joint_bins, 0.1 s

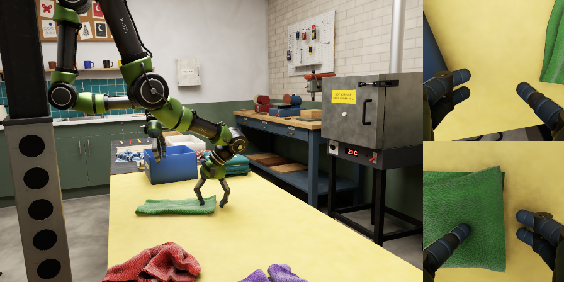R joints 1 11 54 22 -103 29, 410 -181 824, -6 4 -100, 84 -53 -7, 52, tips 0 -35 146, 12 34 147, -12 34 147. L joints -15 -17 108 38 -97 73, 324 87 953, 10 -2 -99, -53 -85 -3, 53, tips 0 36 146, 12 -34 147, -12 -34 147. Torso joints 840. Base. Camera -110 -1116 1227, 49 86 -17, 87 -50 -4

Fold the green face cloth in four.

128 128 127 128 129 128 107 128 128 128 128 128 128 128 128 128 128 128 128 128 128 128 107 128 128 128 128 128 128 128 128 128 128 128 128 128
